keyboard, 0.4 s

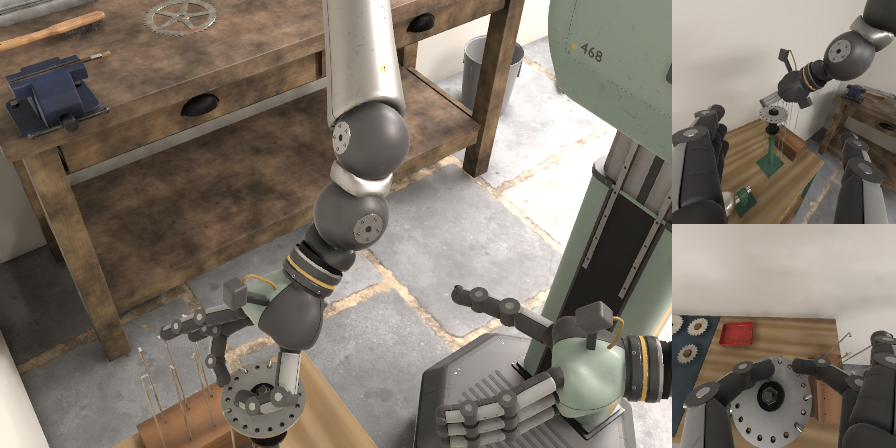R -110 650 377, -55 67 -50, -66 0 75, 17, tips 0 -19 129, 23 96 135, 0 16 131, -23 97 134. L 126 568 370, -96 20 20, 19 -3 98, 126, tips 0 76 145, 23 -74 147, 0 -74 147, -23 -74 147. Base. Camera 1761, 0 72 70, 100 -1 0

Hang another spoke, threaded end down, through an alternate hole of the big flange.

R> a21 r8 w62 i1 e6 l1 z2 thumb 0 1 0 index 0 3 -3 ring 0 3 -3
